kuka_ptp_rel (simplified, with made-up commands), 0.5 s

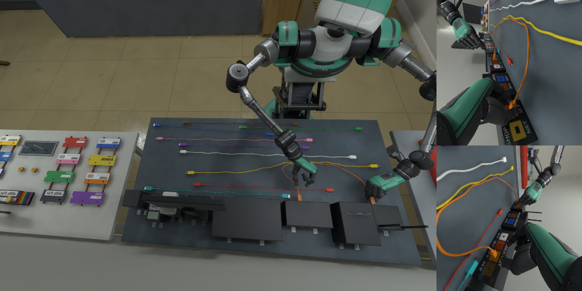R joints 109 47 -103 89 98 -28 -66, 692 -128 99, 72 -6 -70, 4 100 -4, 14, tips 15 27 124, 15 67 126, 7 44 74, -10 40 66, -21 39 59. L joints 99 43 -97 71 124 -32 -100, 728 169 48, 69 -1 -72, 2 100 0, 3, tips 16 -34 124, 17 -59 126, 6 -45 63, -10 -43 56, -22 -42 51. Torso joints 165. Base. Camera 906 -398 939, -41 -11 -91, -7 99 -8

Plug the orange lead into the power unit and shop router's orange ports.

R: PTP_REL {A1 -0.17, A2 -0.22, A3 0.08, A4 -0.38, A5 0.26, A6 -0.05, A7 -0.32}
R: GRIP(13.7)
L: PTP_REL {A1 1.43, A2 -4.30, A3 -0.70, A4 -6.75, A5 -0.38, A6 -5.47, A7 1.43}
L: GRIP(0.0)
L: SET_thumb({thumb_x 1.6, thumb_y -11.8, thumb_z -7.1})
L: SET_index({index_x 2.6, index_y 12.5, index_z -8.4})
SET_base({forward -0.3, left -0.1, turn_left 0.01})
